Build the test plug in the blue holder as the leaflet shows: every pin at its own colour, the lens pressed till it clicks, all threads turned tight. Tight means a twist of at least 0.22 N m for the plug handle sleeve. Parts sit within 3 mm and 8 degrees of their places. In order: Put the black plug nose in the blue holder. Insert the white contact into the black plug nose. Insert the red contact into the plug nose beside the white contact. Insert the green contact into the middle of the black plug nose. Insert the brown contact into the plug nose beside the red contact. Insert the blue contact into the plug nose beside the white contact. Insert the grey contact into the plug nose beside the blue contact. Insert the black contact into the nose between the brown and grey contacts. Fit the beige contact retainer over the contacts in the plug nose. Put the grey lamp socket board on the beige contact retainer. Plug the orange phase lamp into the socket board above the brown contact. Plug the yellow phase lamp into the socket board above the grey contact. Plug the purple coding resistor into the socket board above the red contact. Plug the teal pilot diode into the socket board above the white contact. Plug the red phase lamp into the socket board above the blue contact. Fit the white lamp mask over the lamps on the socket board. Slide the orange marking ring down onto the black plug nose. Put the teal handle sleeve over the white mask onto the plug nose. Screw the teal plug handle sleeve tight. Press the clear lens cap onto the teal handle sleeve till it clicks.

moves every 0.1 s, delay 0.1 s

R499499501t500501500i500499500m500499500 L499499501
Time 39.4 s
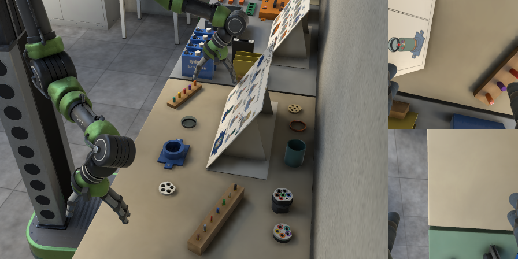C539 R442714423500600500600500493126t500425646i512574647m488574647e409650492 L523713585500600500400500508126t500575645i512426647m488426647e462628608

R499499501498500498500t500509500i500491500m500491500 L499499501499500502500
R499499501496500495500t500512500i500488500m500488500 L500499501497500505500
R502502503495504493500t500511500i500489500m500489500 L499502500496503503500
R509507505494511492500t500510499i500490499m500490499 L498506499495508496500
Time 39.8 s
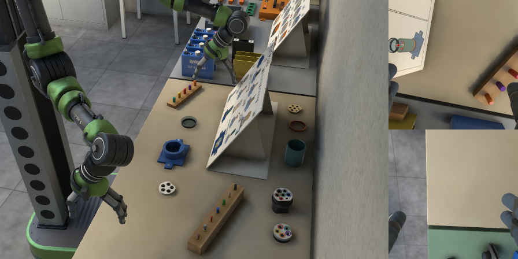C539 R442714423503600498600497492112t500435646i512564647m488564647e408650493 L523713585497600498400497508126t500575645i512426647m488426647e464626607

R518512506494520490500t500511500i500489500m500489500 L495507497495515487500
R526516508494528489500t500511500i500489500m500489500 L493505497495521479500
R531517510495535488500t500512500i500488500m500488500 L489498499496526474500
R534517512496539487500t500502500i500499500m500499500 L484488503498530472500
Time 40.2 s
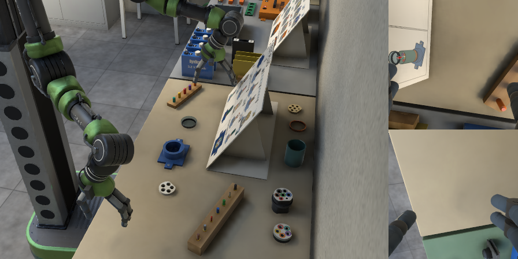C539 R448718424512599489595485471086t500447646i512551647m488551647e407651495 L522716583510599492404512524126t500575645i512426647m488426647e457633609

R536514515499542487500t500514500i500490500m500490500 L476477509501532472500
R536509517502543488500t500504500i500496500m500496500 L467465517505533473500
R535504519505544489500t500504500 L458457526508533475500
R534499521508544491500 L452453533510530480500
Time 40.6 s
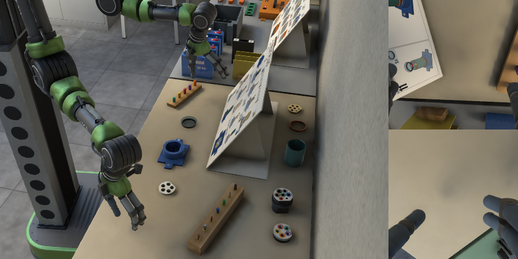C539 R460723428518596481569474433069t500457646i512543647m488543647e409650494 L515708586536592485426538556126t500575645i512426647m488426647e431648615

R532495523510544493500 L449454539511527485500
R531492524512544495500 L448458544512523490500
R529489526512544497500 L449464549511519494500
R529486527513544498500 L450470554511515499500
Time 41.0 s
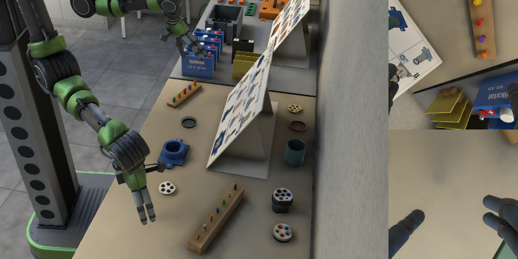C539 R471721435516597482526478406070t500456646i512543647m488543647e411650494 L500694598546587483453540579126t500575645i512426647m488426647e406654624

R528484528513544499500 L452477559510512503500
R527483528512544500500 L454484562509509507500
R526483529511544500500 L456490564507507510500
R526482529510544500500 L457495565506504512500
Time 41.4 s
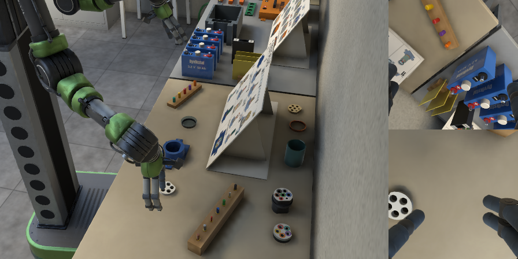C539 R481717444509599489478491403070t500456646i512543647m488543647e412650495 L484687617541590486464530588126t500575645i512426647m488426647e389654630

R526482530509544500500 L458499566506502514500
R526481530508545501500 L459502567506500515500
R526481530507545501500 L460504568506499516500
R526481530506545502500 L460504568505498516500
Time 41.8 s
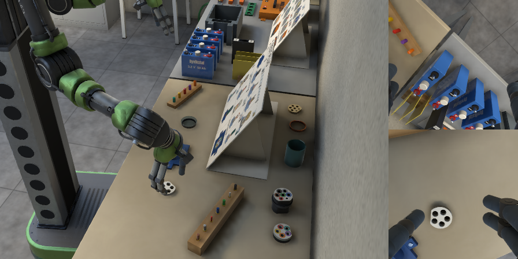C539 R489711453504600495434498425070t500456646i512543647m488543647e411651499 L471686638527596490463519591126t500575645i512426647m488426647e380653627

R524482528505541501500 L461504568505498516500
R520485524504535501500 L461504567505497516500
R515489518503525500500 L464504563505497514500
R509493510502515500500 L469504553505497512500
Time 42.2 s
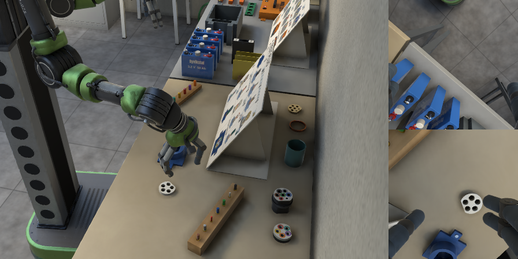C539 R497706462500600499408500460070t500456646i512543647m488543647e409652504 L458688660510599496459508591126t500575645i512426647m488426647e380652621

L477503539504498509500
L486502523
hold
L498500504501499501500
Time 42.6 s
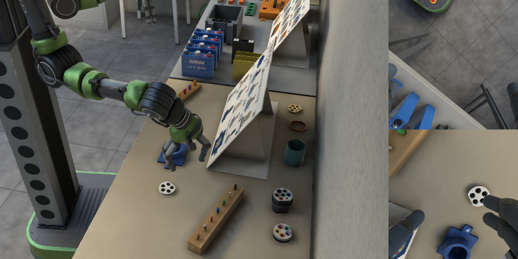C539 R499705463500600500405500469070t500456646i512543647m488543647e409652505 L451689672500600499457501590126t500575645i512426647m488426647e384653619

hold
hold
hold
hold
R498499501
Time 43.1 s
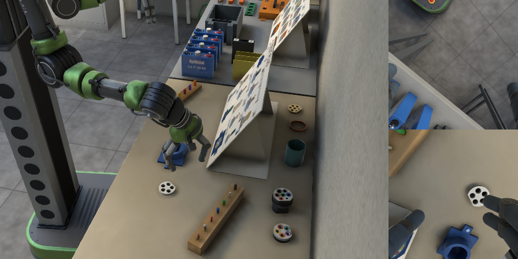C539 R499705463500600500405500469070t500456646i512543647m488543647e409652505 L451689673500600500456500590126t500575645i512426647m488426647e384653619

R497499501
hold
hold
hold
R499499500
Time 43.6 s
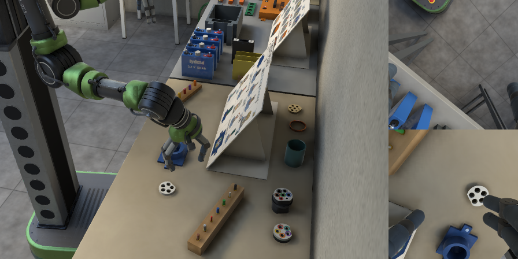C539 R498705463500600500405500469070t500456646i512543647m488543647e409652505 L451689673500600500456500590126t500575645i512426647m488426647e384653619

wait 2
B505495503
B513486508
B523476514
B532467519
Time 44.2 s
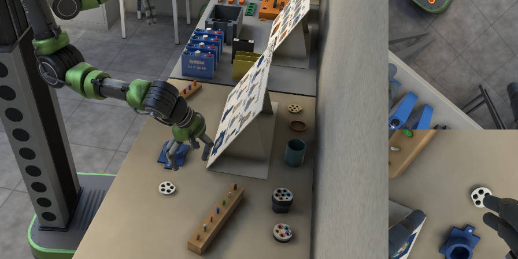C539 R502703463501600500405500467070t500456646i512543647m488543647e412652502 L452689671500600499455501589126t500575645i512426647m488426647e386653616

B538460522
B541457524
L501500499 B541458525
B538461524
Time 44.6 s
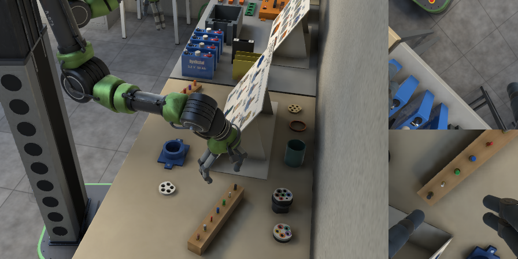C539 R527705451500600501408500461070t500456646i512543647m488543647e431652488 L462688656500600500449500586126t500575645i512426647m488426647e398653599

B533466520
B526474515
B516484510
B506493504
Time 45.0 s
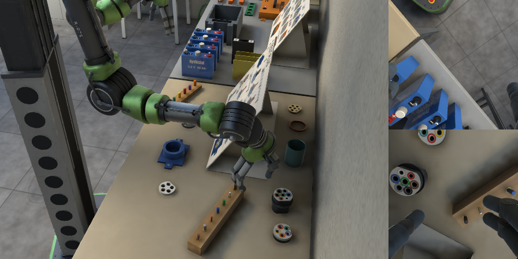C539 R546705446500600501410500456070t500456646i512543647m488543647e450652475 L470689646500600500444500583126t500575645i512426647m488426647e410653584

hold
hold
hold
hold
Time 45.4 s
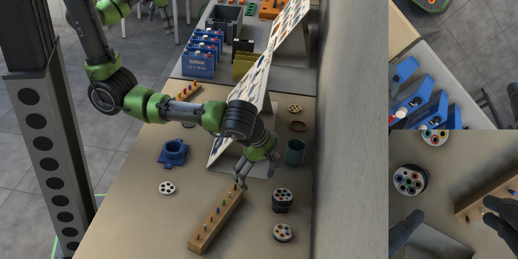C539 R546704446500600500410500455070t500456646i512543647m488543647e452652474 L469689646500600500444500583126t500575645i512426647m488426647e411653583

hold
hold
hold
hold
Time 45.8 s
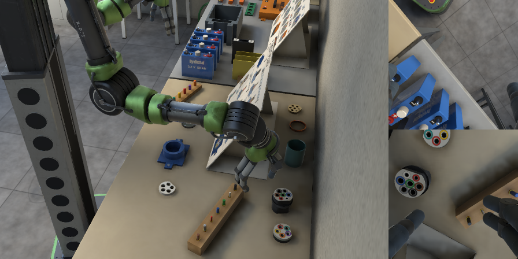C539 R547705446500600500410500455070t500456646i512543647m488543647e452652474 L470689646500600500444500583126t500575645i512426647m488426647e411653583

hold
hold
hold
hold
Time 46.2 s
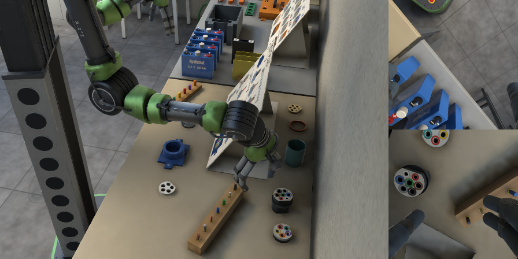C539 R546704446500600500410500455070t500456646i512543647m488543647e452652474 L469689646500600500444500583126t500575645i512426647m488426647e411653583

R510504501
R521508502
R537514504
R547517504
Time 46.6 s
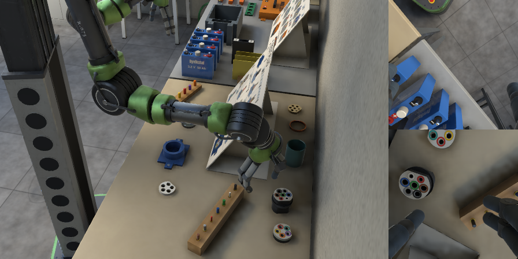C539 R551706446500600500410500455070t500456646i512543647m488543647e455652473 L470689646500600500444500583126t500575645i512426647m488426647e411653583

R547517505
R539514504
R524508503
hold
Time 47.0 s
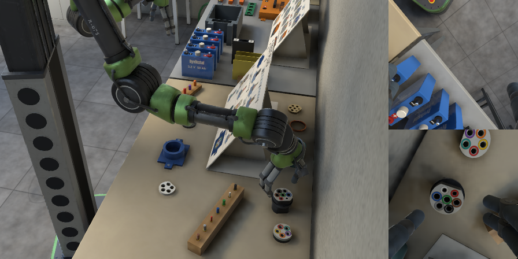C539 R565712447499600500411500455070t500456646i512543647m488543647e468647470 L470689646500600500444500583126t500575645i512426647m488426647e411653583

hold
hold
hold
hold
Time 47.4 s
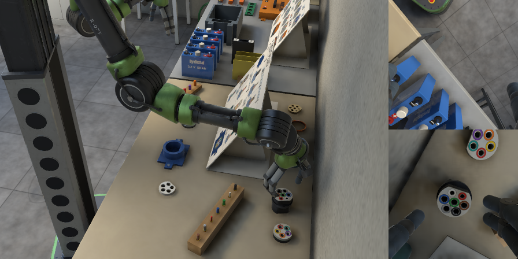C539 R567712447500600500410500455070t500456646i512543647m488543647e470646469 L470689646500600500444500583126t500575645i512426647m488426647e411653583

hold
R500500500
R500499500
R500499500
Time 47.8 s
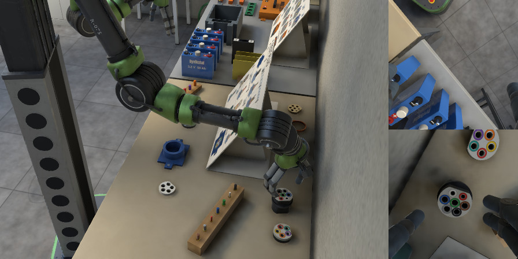C539 R567713447500600500410500455070t500456646i512543647m488543647e470646469 L470689646500600500444500583126t500575645i512426647m488426647e411653583

hold
hold
R498511501
R497521501
R497529501
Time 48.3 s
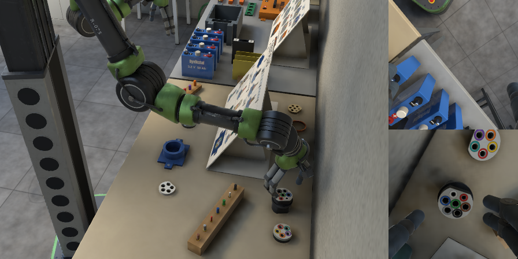C539 R567714447500600500410500456070t500456646i512543647m488543647e471646469 L470689646500600500444500583126t500575645i512426647m488426647e411653583

R498529500499499500500
R498526500
R498521500
hold
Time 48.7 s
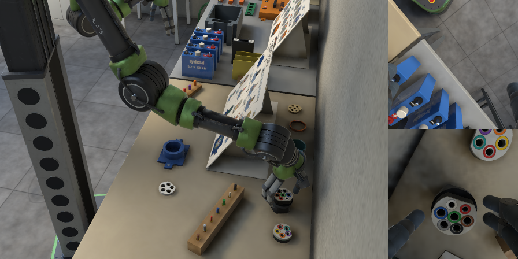C539 R567723447500600500411500455070t500456646i512543647m488543647e472645468 L470689646500600500444500583126t500575645i512426647m488426647e411653583

R499506501
hold
hold
R499499500
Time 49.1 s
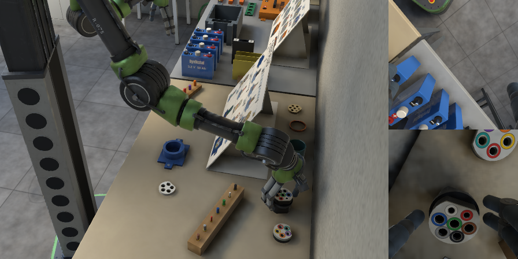C539 R567726448500600499411500455070t500456646i512543647m488543647e473644468 L470689646500600500444500583126t500575645i512426647m488426647e411653583

hold
Rt500508500i500492500m500492500
Rt500511500i500488500m500488500
Rt500512500i500488500m500488500
Rt500502499i500499499m500499499
Rt500505498i500497499m500497499
